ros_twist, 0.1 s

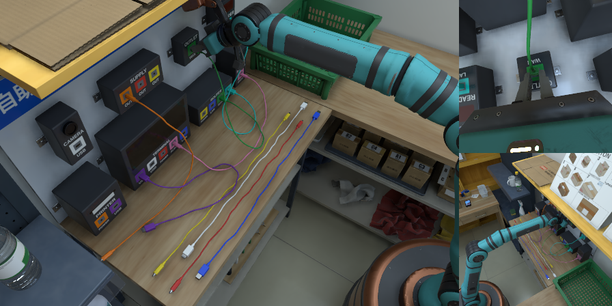R 1013 -175 275, 79 -13 -60, 16 99 0, 16. Camera 551 615 906, 26 -57 -78, -91 -42 0

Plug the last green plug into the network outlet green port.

twist: {linear: {x: -0.014, y: 0.000, z: 0.007}, angular: {x: 0.00, y: 0.00, z: 0.00}}
gripper: {position: 0.000}
